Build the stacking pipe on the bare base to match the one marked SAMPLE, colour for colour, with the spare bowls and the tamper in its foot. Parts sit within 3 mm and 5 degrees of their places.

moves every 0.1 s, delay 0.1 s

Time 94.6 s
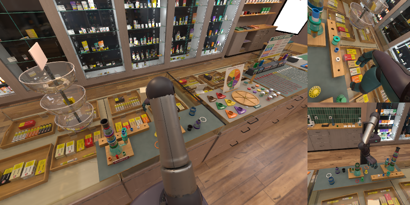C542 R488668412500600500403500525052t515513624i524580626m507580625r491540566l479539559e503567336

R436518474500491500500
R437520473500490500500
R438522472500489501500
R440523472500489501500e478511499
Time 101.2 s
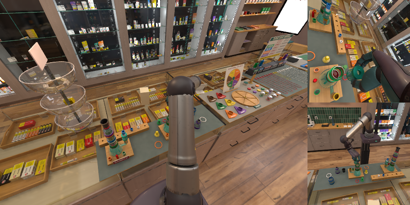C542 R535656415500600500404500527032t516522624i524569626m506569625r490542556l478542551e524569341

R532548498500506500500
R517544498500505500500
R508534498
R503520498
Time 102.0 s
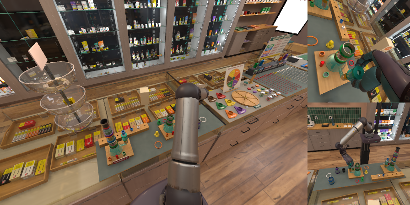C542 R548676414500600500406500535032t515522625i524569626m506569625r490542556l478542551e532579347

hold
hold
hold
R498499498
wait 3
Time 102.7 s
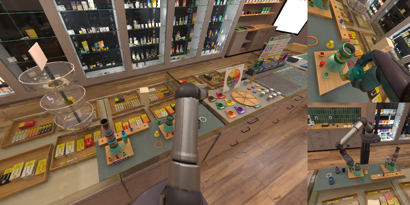C542 R548676414500600500406500535032t515522625i524569626m506569625r490542556l478542551e532579347

hold
R499499499500501499500
R498500500499501498500
R498502500
R499504499
R500505499
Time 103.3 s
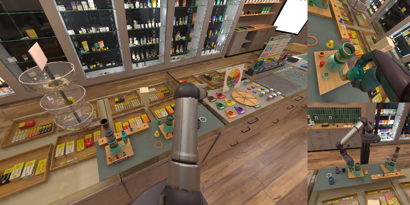C542 R548676415501600499407501535032t515522625i524569626m506569625r490542556l478542551e531579347

R500505498
R500506498
R499507498
R499507499
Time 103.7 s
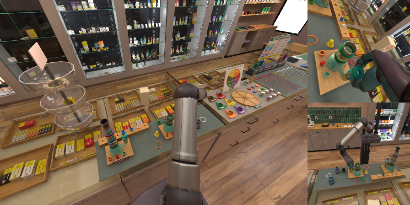C542 R548678415501600499407502536032t515522625i524569626m506569625r490542556l478542551e531580348

R500507499
R500506499
R500505498
hold
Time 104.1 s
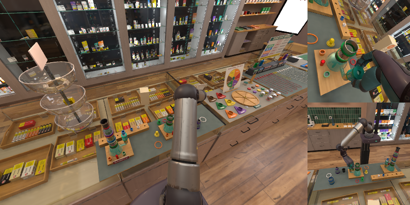C542 R548681415501600499407502535032t515522625i524569626m506569625r490542556l478542551e532582348

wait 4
R500500499
hold
hold
Rt501507499i500496499m500498500
R500500498t500502500i500499500m500499500
Rt500499500i500501500m500501500
Rt500497500i500503500m500503500
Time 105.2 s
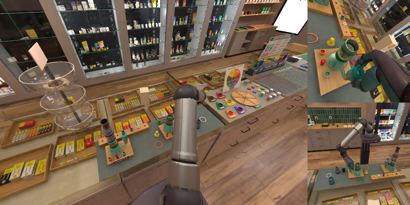C542 R548682415501600499407502535033t515521625i524569626m506569625r490542556l478542551e532582349

Rt500495500i500505500m500505500
Rt500493500i500509500m500509500r500500503l501498504
R500499499t500496500i500507500m500506500r500499503l500499503
Rt500499500m500504500r500498507l501498506
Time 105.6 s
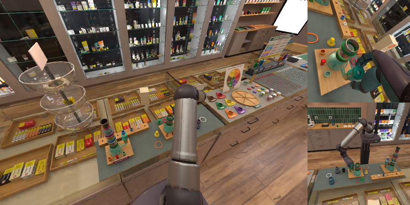C542 R548682415501600499407502536046t515515625i524576626m506576625r490542557l478541553e532582349

Ri500500499r500499504
Rr500499503l500500503
R500498499r500500502l500500502
R500490499l500500502
R499481498t500506500i500496501m500495500r500500504l501499502
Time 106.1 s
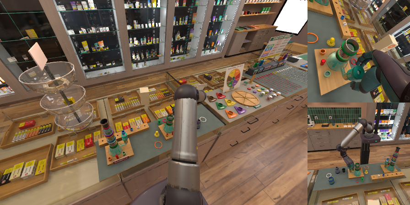C542 R548682415501600499407502536047t515515625i524577625m506578625r490541563l478540557e532582349

R496471498500499500500
R490465498i500495500m500495500
R475464499500498500500t501505499i499497499r499500500e486478487
R458467500t500501500
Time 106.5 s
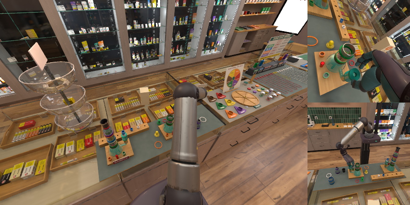C542 R547675415501600499406502535038t515521625i524574626m506573625r490540566l479539559e530578347

R444475500500498500500
R436482499
R433492498500498501500
R433500497
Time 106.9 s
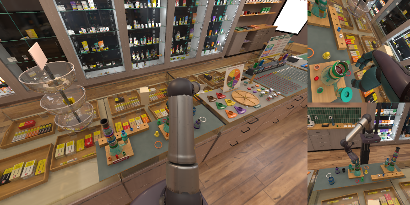C542 R531665415501600499406502533036t515522625i523572625m506572625r490540566l479539559e522571342

R434509495
R436516492501499500500
R437523489e475499496
R439527487
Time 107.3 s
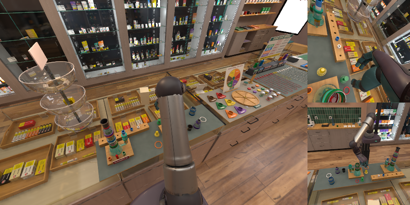C542 R509667414501600499405501532036t515521625i523572625m506572625r490540566l479539559e511568339

R441530486500501501500
R443531485
R444533484
R445534483501502500500
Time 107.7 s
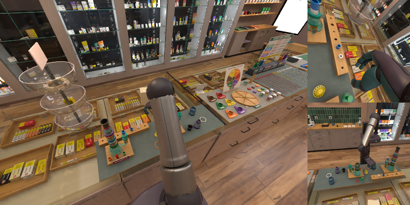C542 R490677410500600499405501532036t515521625i523572625m506572625r490540566l479539559e504569339

R449535484
R455535484501502500500
R467530489
R479524492
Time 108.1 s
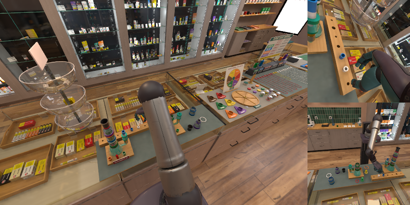C542 R472689405501600500406501534036t515521625i523572625m506572625r490540566l479539559e496573339

R491514496
hold
hold
hold
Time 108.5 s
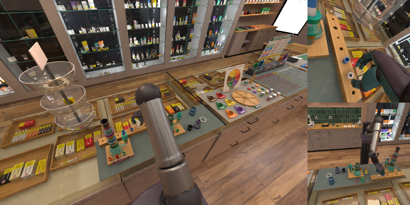C542 R467695403501600500406501534036t515521625i523572625m506572625r490540566l479539559e493576340

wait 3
R502499500
hold
hold
R501504500500501501500
R501510500
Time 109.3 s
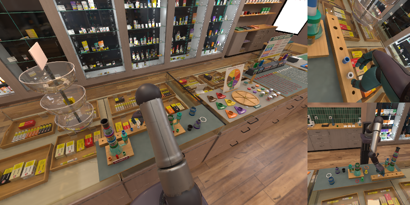C542 R467695403500600500406500534036t515521625i523572625m506572625r490540566l479539559e494576340

R501517500
R501520500500501500500
R501522500
R500521500t500506500i501497501m500495500e503515510
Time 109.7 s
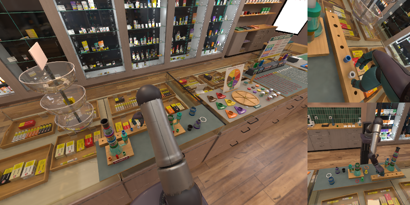C542 R467700404500600500406500535036t515521625i523572625m506572625r490540566l479539559e494579342

R500517499
R501511499t500506500i500496500m500495500
R501506499t500506500i500494500m500495500
Rt500505500i500494500m500495500
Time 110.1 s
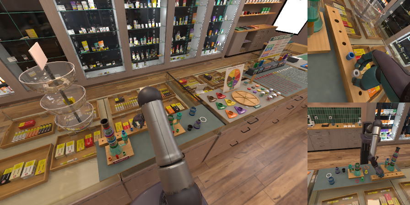C542 R467706404500600500407500536026t515527625i524569626m506568625r490540566l479539559e495583345

Rt500505500i500495500m500495500
Rt500505500i500494500m500495500
Rt500501500i500494500m500495500
Rt500504498i500498499m500499499
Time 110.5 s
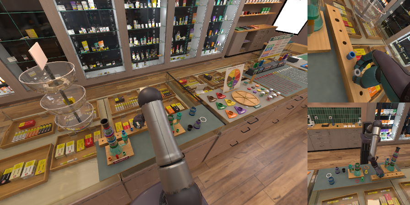C542 R467706404500600500407500536016t515531625i524563626m506562626r490540566l479539559e495584345

Rt501509497i499497498m500497498r500500498l500501499
Rt502515496i499497498m500497498r500500497l501500497
Rt501513496i499495498m500495498
Rr500500497l501500497
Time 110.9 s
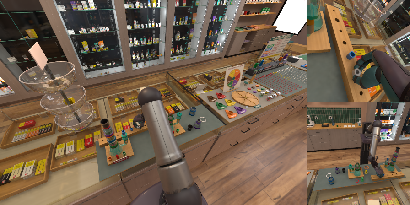C542 R467707404500600500407500536015t515533624i524563625m506562625r490540564l479539558e495584345

R500495499i499493498r500500497
R500488499t501511497l500500498
R501481499r500500497l500500498
R501476499
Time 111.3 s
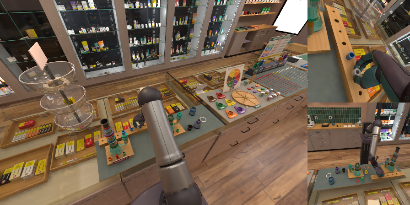C542 R467705404500600500407500536014t515533624i524562625m507562625r490540561l479539555e495583345

R503473499r500501497l500501498
R506469502
R516466506
R529463513500499500500r500501498l500501498
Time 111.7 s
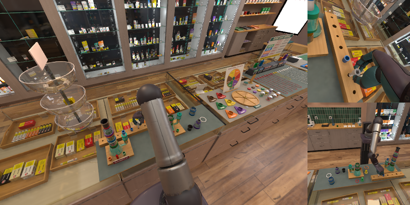C542 R468696404500600500407500536014t515533624i524562625m507562625r490541558l478540553e495577342

R543462518
R552464522
R556465523r500502499l500501499
R557466522
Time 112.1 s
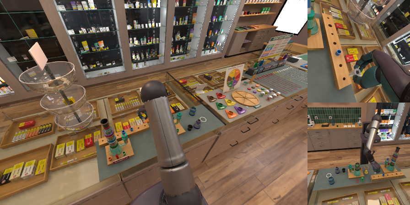C542 R481684410500600500406500535014t515533624i524562625m507562625r490541556l478541551e499572340

R558465521e527497505
R558464519500499500500e528498505
R559465516e529499505
R560466513
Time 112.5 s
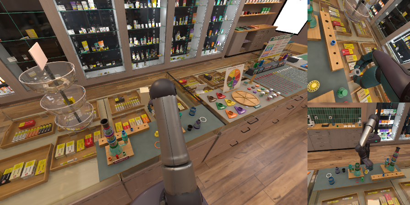C542 R500672418500600500406500535014t515533624i524562625m507562625r490543556l478542550e507571341

R562469508
R564473503
R566479497
R567487492
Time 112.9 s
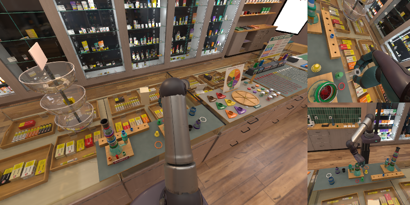C542 R520662421500600500406500534014t515533624i524562625m507562625r490543556l478542550e516571342

R566495487500501500500
R562504483
R551510484
R535514487
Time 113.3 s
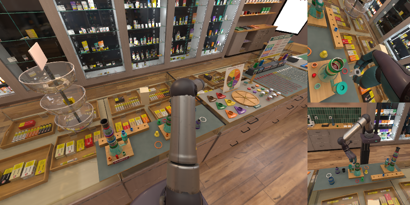C542 R541661417499600500406499535014t515533624i524562625m507562625r490543556l478542550e526572343

R520513492
R508509495
hold
hold
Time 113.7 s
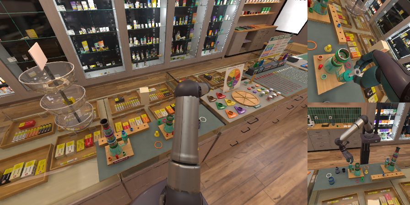C542 R548665415499600500406499535014t515533624i524562625m507562625r490543556l478542550e531574344

hold
hold
hold
hold
R499499498
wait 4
R500500499501500500500
R500502499t502511497m499494497
R500504498
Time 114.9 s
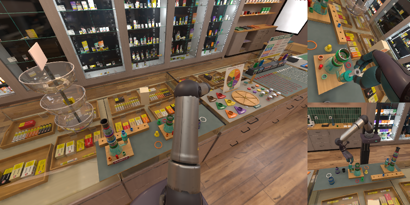C542 R548666414500600500406500535014t515533624i524562625m507562625r490543556l478542550e531574344

R500505498
R500505498
R500506499m500496499e505502501
R500508499e505503501
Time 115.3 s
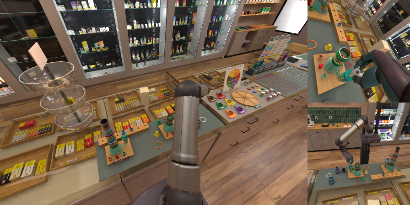C542 R548667414500600501406499535014t516533624i524562625m506561624r490543556l478542550e531575344

R500509499e504504502
R499510499
R499510499
R500510498
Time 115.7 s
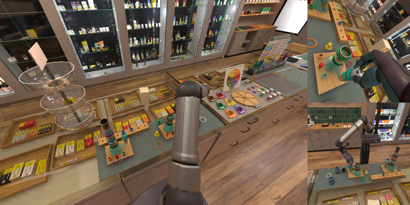C542 R548670415500600501406499535014t516533624i524562625m506561625r490543556l478542550e532576345

R500509498
R500509498
R500507499
R500505499
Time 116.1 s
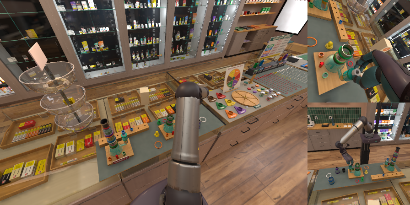C542 R548674414500600501406499535014t516533624i524562625m506561625r490543556l478542550e532577346

R500502499
hold
hold
Rt500508498i499495499m500497499
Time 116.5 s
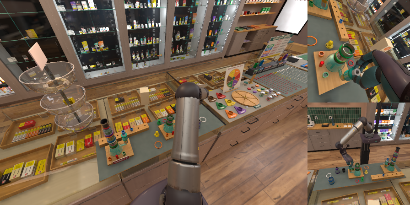C542 R548675415500600501406499535014t516533624i524562625m506561625r490543556l478542550e533578346

Rt500503499i500498499m500499499
Rt500499500i500501500m500501500
Rt500497500i500503500m500503500
Rt500495500i500505500m500505500
Rt500491500i500509500m500508500r500498504l501498504
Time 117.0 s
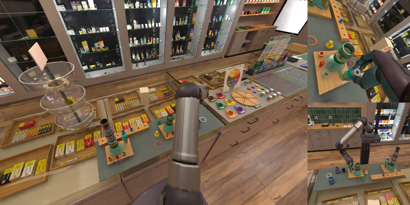C542 R548675415500600501406499535018t516531625i524564625m506563625r490543556l478542550e533578346

Rt500493500i500505500r500499504l500499503
Rr500498507l501498506
Rr500500504l500499503
Ri499500500r500500504l501498503
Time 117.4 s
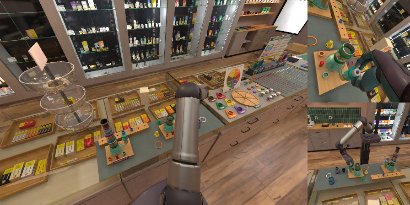C542 R548675415500600501406499535033t516523625i524571625m506570625r490542560l478540554e533578346

R499498498t500498500i499502500m500502500r500500502l501499503
R499490498r500500502
R497480498
R487472499501499500500r500499501
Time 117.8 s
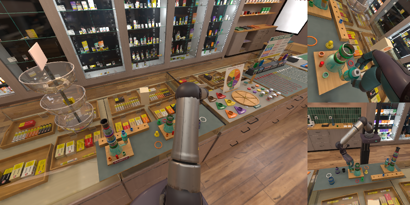C542 R548675414500600501406499535035t515522624i523572625m506572625r490541564l479538558e532578346

R474470499500497500500r500499501l500501501
R455475499500495500500
R441484499500495500500
R431494499500495500500
